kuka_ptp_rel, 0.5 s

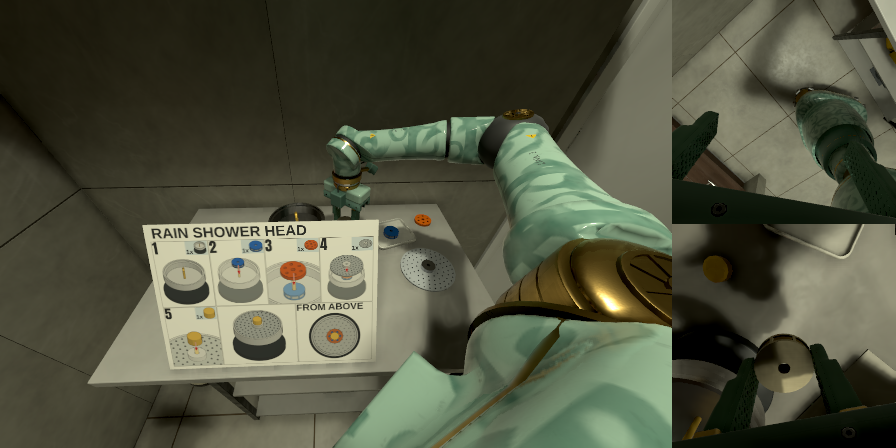R joints 103 64 -108 95 -116 93 -99, 484 -394 118, -1 0 -100, -98 -20 1, 46. L joints 15 138 -3 118 162 -89 43, 344 386 351, 0 0 -100, 0 -100 0, 110. Torso joints 323. Base. Head -41 42. Camera 135 -55 545, 56 -49 -67, -66 -75 0

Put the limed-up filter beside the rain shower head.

R: PTP_REL {A1 -11.63, A2 0.48, A3 -0.48, A4 -2.81, A5 0.08, A6 -13.63, A7 3.68}
R: GRIP(31.3)
L: PTP_REL {A1 0.11, A2 -0.01, A3 -0.06, A4 0.06, A5 -0.01, A6 -0.01, A7 0.00}
